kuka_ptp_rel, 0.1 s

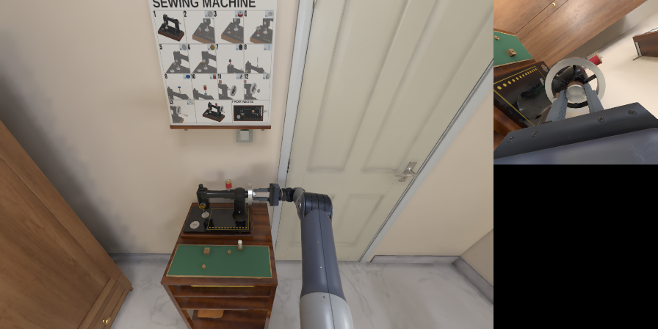R joints 11 81 39 85 99 165, 684 106 215, 1 100 0, 26 -1 96, 35. Torso joints 522. Base. Head 0 32. Camera 32 153 810, 85 0 -53, 0 -100 0

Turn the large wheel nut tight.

PTP_REL {A1 0.00, A2 0.02, A3 -0.01, A4 0.02, A5 0.01, A6 -0.08}
GRIP(50.5)
